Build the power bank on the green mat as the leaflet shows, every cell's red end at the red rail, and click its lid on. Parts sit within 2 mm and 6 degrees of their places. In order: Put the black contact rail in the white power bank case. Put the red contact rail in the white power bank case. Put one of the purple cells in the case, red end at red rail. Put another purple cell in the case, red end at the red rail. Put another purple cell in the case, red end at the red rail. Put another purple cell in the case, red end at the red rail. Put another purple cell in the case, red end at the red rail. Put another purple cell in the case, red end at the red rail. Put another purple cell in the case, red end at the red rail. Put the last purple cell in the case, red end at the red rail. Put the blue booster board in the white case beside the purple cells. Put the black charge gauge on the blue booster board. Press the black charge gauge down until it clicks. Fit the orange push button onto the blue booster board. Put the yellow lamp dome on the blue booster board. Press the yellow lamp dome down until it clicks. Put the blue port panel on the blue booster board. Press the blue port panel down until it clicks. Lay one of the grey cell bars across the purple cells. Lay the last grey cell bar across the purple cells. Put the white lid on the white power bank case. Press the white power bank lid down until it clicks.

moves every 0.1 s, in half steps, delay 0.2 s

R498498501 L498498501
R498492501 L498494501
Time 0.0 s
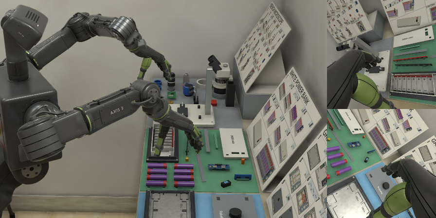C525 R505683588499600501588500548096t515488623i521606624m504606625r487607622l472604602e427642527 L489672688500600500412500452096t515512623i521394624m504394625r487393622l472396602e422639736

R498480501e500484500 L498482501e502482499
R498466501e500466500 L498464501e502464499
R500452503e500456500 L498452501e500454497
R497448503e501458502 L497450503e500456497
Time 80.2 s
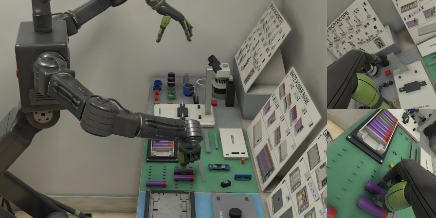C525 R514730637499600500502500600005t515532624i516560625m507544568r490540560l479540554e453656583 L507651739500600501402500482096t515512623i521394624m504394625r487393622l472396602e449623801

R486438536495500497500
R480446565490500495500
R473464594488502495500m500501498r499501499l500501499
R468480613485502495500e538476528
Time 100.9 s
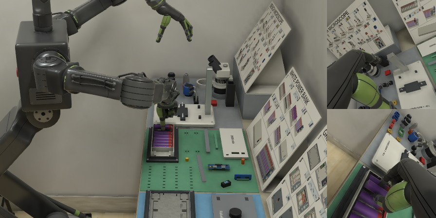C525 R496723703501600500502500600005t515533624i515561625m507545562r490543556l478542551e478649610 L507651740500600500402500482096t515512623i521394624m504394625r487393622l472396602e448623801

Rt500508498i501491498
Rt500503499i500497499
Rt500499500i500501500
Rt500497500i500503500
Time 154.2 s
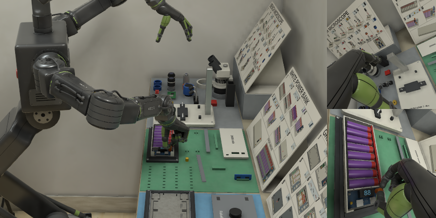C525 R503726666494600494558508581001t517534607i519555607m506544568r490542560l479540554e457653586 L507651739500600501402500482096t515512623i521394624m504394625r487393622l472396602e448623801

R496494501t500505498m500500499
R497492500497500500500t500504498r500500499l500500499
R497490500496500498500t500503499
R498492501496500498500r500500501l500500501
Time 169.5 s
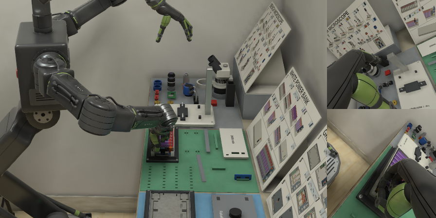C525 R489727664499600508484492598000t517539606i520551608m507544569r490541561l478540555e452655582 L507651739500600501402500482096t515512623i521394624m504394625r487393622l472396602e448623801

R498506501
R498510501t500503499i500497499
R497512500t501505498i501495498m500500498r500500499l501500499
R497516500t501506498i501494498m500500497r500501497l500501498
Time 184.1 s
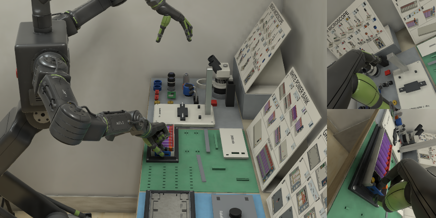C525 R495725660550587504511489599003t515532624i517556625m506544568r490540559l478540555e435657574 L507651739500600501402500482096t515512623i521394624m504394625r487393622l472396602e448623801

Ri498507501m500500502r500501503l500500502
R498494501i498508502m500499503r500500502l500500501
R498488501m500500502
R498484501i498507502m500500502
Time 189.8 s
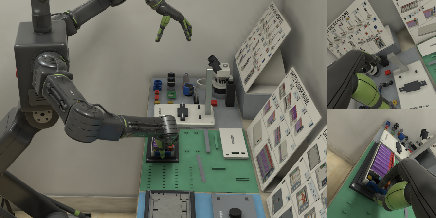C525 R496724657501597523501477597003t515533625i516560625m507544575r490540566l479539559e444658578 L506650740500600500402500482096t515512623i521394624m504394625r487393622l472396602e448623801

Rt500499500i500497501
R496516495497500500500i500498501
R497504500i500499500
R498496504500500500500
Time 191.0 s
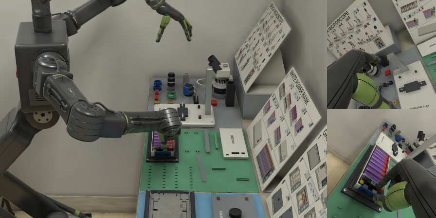C525 R499719659501597523501477597004t515533625i516560626m507544575r490540566l479539559e446657579 L507650739500600501402500482096t515512623i521394624m504394625r487393622l472396602e448623801

R505494509
hold
R497498500
hold
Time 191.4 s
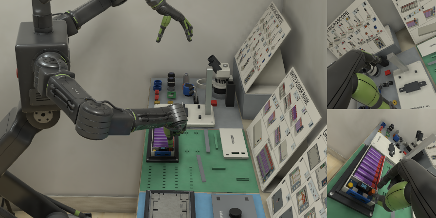C525 R503717663501597523501477597004t515533625i516560626m507544575r490540566l479539559e450658581 L507651739500600501402500482096t515512623i521394624m504394625r487393622l472396602e448623801

Rt500499500i499503500
Rt499488502i498515502
Rt500472502i499531501
Rt500462499i499538498
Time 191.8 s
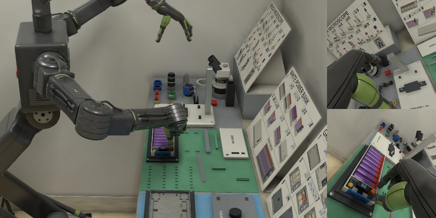C525 R503717663501597523501477597005t515532625i516561626m507544575r490540566l479539559e450658581 L507651739500600501402500482096t515512623i521394624m504394625r487393622l472396602e448623801

Rt501467496i501529496
hold
hold
Ri500502499
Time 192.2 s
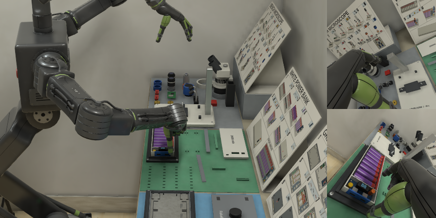C525 R503717663501597523501477597061t515496625i514601625m507544575r490540566l479539559e450658581 L507651739500600501402500482096t515512623i521394624m504394625r487393622l472396602e448623801

hold
hold
R506498510499508498500t500513502i500492501
R516500518499516498500t500517500i500489500
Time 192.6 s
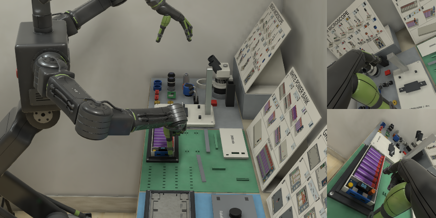C525 R503717663501597523501477597070t515488623i515602625m507544575r490540566l479539559e450658581 L507651739500600501402500482096t515512623i521394624m504394625r487393622l472396602e448623801

R522498523497522500500t500515498
R527498525497528500500t500510493i500496498
R526498527497532500500t500511486i500493488
R528496529497536500500t501510485i501488482e520478511
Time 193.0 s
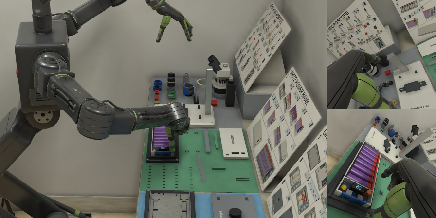C525 R506718666503598521512478597048t515504623i515590626m507544575r490540566l479539559e451657582 L507651739500600501402500482096t515512623i521394624m504394625r487393622l472396602e448623801

R529496528496540501500t501511489i501490484e524472516
R528496529497542503500t501511495i501491492
R525496529498540501500t501512499i501490499
R525498526498540501500t501510500i502488500e525498520
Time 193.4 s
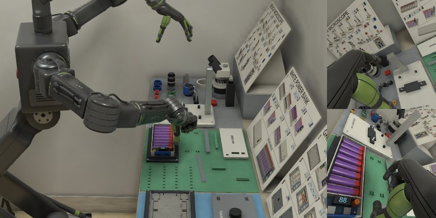C525 R513718671508598517537481591029t517517608i516578609m507544575r490540566l479539559e456654585 L507651739500600501402500482096t515512623i521394624m504394625r487393622l472396602e448624801

R525498526497542503500t500498500i500500499m500500499e524514522 Le502504499
R525496526497542503500i500497500
R528494526497544500500t500498499i500497500
R528498526498544501500t500502500
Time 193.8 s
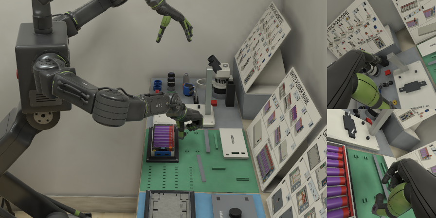C525 R519718677510599513563484576012t517528607i518567607m507543574r490540566l479539559e461653589 L507651739500600501402500482096t515512623i521394624m504394625r487393622l472396602e448624800

R528498526498542501500t500504500m500500501
R528498526497542503500t500504500
R528500526497542503500t500504500
R526504527500540503500t500501499i500498499m500500499
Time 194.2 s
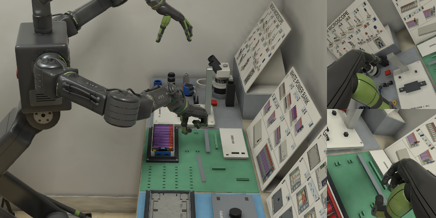C525 R525718682511599507584486553013t517526606i518564607m507543574r490540566l479539559e468656597 L507651739500600501402500482096t515512623i521394624m504394625r487393622l472396602e449624800

R526508527500538503500t500501500i500499500m499500500
R525512526500538503500i500498500e534510561
R522518523498534501500i500500501e530508559
R519522518498530501500
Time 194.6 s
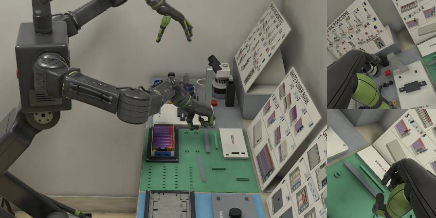C525 R532719688510599503596489525009t517529606i518563607m506543574r490540566l479539559e476659608 L507651740500600501402500482096t515512623i521394624m504394625r487393622l472396602e448624801

R512524511498524501500i500501500
R505524506500518500500
R501522502500510500500
R498518501
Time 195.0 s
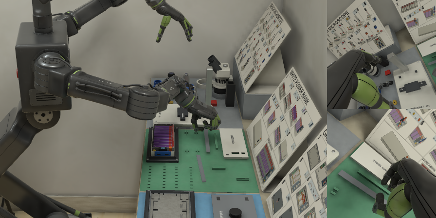C525 R536724692509600500600491503008t517530606i518563608m506543574r490540566l479539559e481662619 L507651740500600500402500482096t515512623i521394624m504394625r487393622l472396602e448624801

R497510500
hold
hold
hold
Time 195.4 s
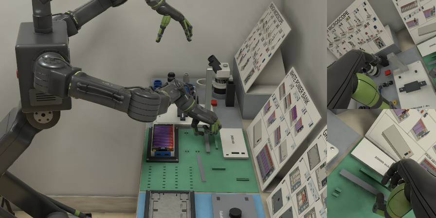C525 R536728692508600500600492498009t517530606i518564608m506543574r490540566l479539559e482665621 L507651740500600500402500482096t515512623i521394624m504394625r487393622l472396602e448624801

hold
hold
R499496498
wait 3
R498512501
R497524503
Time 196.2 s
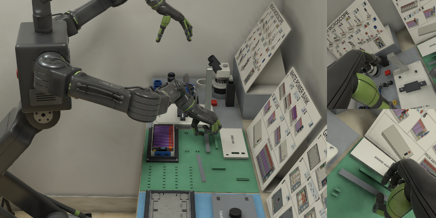C525 R536728692509600500600491498009t517530606i518564608m506543574r490540566l479539559e482665621 L507651740500600500402500482096t515512623i521394624m504394625r487393622l472396602e448624801

R497526503
R498518501
R499508498
R497502500
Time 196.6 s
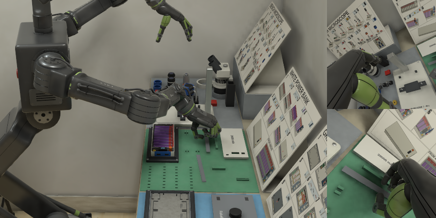C525 R536732692509600500600492498009t517530606i518564608m506543574r490540566l479539559e482667622 L507651740500600500402500482096t515512623i521394624m504394625r487393622l472396602e448624801

hold
hold
Rt500505500i500495500
hold
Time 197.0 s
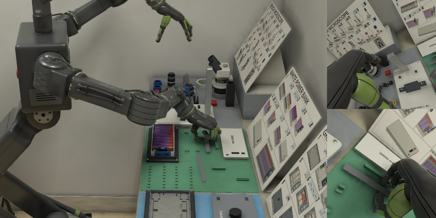C525 R536734692509600500600491498009t517530606i518564608m506543574r490540566l479539559e481668622 L507651740500600500402500482096t515512623i521394624m504394625r487393622l472396602e448624801

Ri500495500
Ri501495500
Rt500501500i500497500
Rt500498499i500498499
Rt501501498i501497497m501500497r500500497l500500498
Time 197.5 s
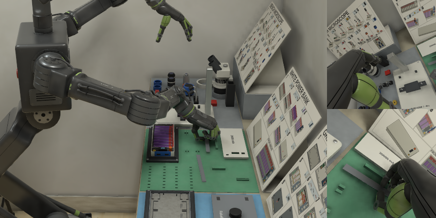C525 R536734692509600500600491498002t517534607i518559609m506543574r490540566l479539559e481668622 L507651740500600500402500482096t515512623i521394624m504394625r487393622l472396602e448624801

Rl501500497
Rt501504499i501496499m500500497r500500497
Rt500503499m500500497r500500497l501501498
Rm500500497r500500497l500500498
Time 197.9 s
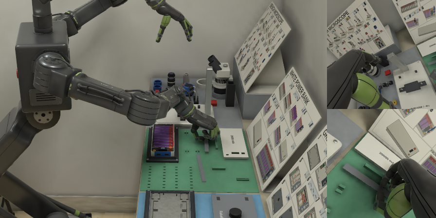C525 R536734692509600500600491498002t518534606i519558607m507543571r490540563l479539557e481668622 L507651740500600500402500482096t515512623i521394624m504394625r487393622l472396602e448624801

Rm500500497r500500497l500500498
Rm500500497r500501497l500500498
R499496498
R499482498m500501498l500501498
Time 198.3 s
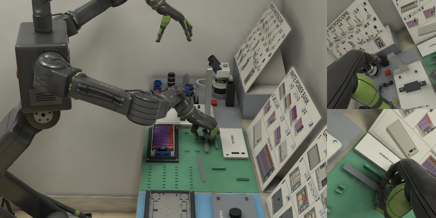C525 R536734692509600500600491498002t518534606i519558608m506543568r490540560l479540554e481668622 L507651740500600500402500482096t515512623i521394624m504394625r487393622l472396602e448624801

R497462500e503478497
R487440500t500504499i500495498m500501498r499501499l500501499e502466490
R472430501e498466483
R441436499503500500500e492474472
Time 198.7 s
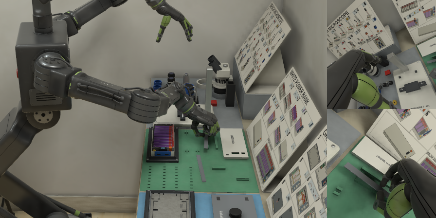C525 R536728692509600500600491498002t518534606i519558608m506544565r490541558l478541552e482666621 L507651740500600500402500482096t515512623i521394624m504394625r487393622l472396602e448624801

R411450495e489478469
R391472494503500500500e488490471
R385492496
R391504496501500502500
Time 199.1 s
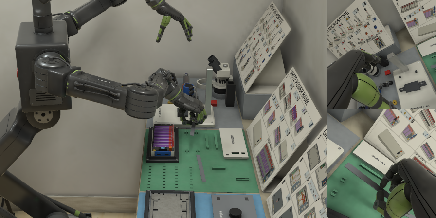C525 R521716691509600502600491498002t518534606i518557609m506545564r490542558l478541552e480659616 L507651740500600500402500482096t515512623i521394624m504394625r487393622l472396602e448624801

R404512496501498502500
R425524496e497520500
R443532499501500502500e500522506
R467534502e500522506
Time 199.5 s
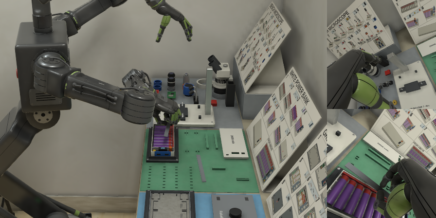C525 R499718690509600504600491499002t518534606i518557609m506545564r490542558l478541552e478662612 L507651740500600500402500482096t515512623i521394624m504394625r487393622l472396602e448624801

R486532499e497520503
R494520500e498510501
hold
R498498501i501495496
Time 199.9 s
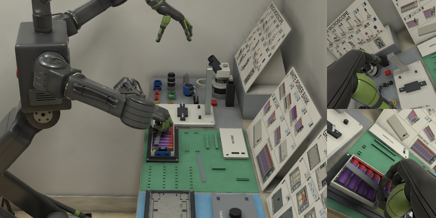C525 R494725690509600504600492498002t518534606i518557609m506545564r490542558l478541552e478666613 L507651740500600500402500482096t515512623i521394624m504394625r487393622l472396602e449623801

hold
R498500501499498496500
R497504500494488484500
R494508500491478474500
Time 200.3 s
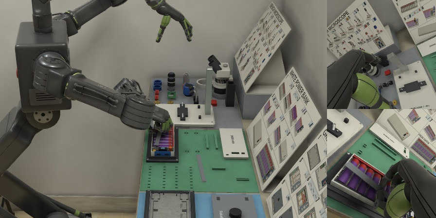C525 R494725690509600504600491499002t518534606i518557608m506545564r490542558l478541552e478667613 L507651740500600500402500482096t515512623i521394624m504394625r487393622l472396602e449623801

R496508501493484480500
R497506500498494491500
hold
hold
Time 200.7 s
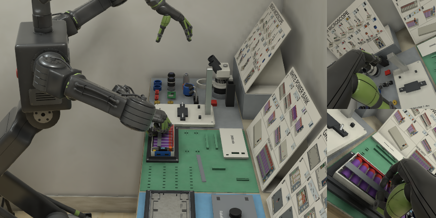C525 R494727690522597501597478510002t518534606i518558608m506545564r490542558l478541552e478669614 L507651740500600500402500482096t515512623i521394624m504394625r487393622l472396602e449623801

R500498500
Rt499503500
hold
hold
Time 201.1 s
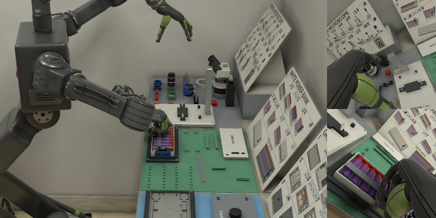C525 R494726690522597501597478510002t518534606i518558608m506545564r490542558l478541552e478669614 L507651740500600500402500482096t515512623i521394624m504394625r487393622l472396602e449623801

hold
R497498500
hold
hold
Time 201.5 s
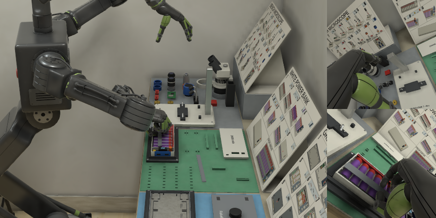C525 R494726690522597501597478510002t518534607i518558608m506545564r490542558l478541552e478669614 L507651740500600500402500482096t515512623i521394624m504394625r487393622l472396602e449623801

hold
Rt500503498i501496498
Rt500501499i500499499
Rt500499500i500501500
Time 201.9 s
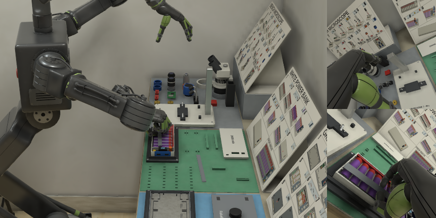C525 R494726690522597501597478510002t518534607i518557608m506545564r490542558l478541552e478669614 L507651740500600500402500482096t515512623i521394624m504394625r487393622l472396602e449623801

Rt500497500i500503500
Rt500496501
Rt500497501
hold
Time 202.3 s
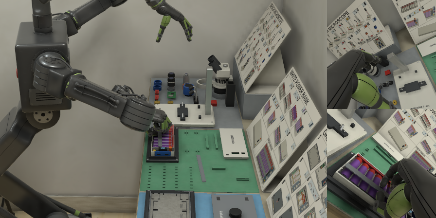C525 R494726690522597501597478510004t518533606i518559608m506545564r490542558l478541552e478669614 L507651740500600500402500482096t515512623i521394624m504394625r487393622l472396602e449623801

Rt500498501
hold
Rt500497501
hold
R500500500500500506500
R503502497498500534500e491494481
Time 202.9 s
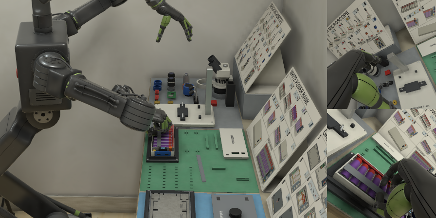C525 R494726690522597501597478510006t518531607i518560608m506545564r490542558l478541552e478668614 L507651740500600500402500482096t515512623i521394624m504394625r487393622l472396602e449623801

R503502497497500558500
R497498500500500545500i499502500m500500501
R490494504502500517500t500502500m500499505r500498503l500499502
R487498503501500504500t500503499i500501500m500499507r501497504l501497503
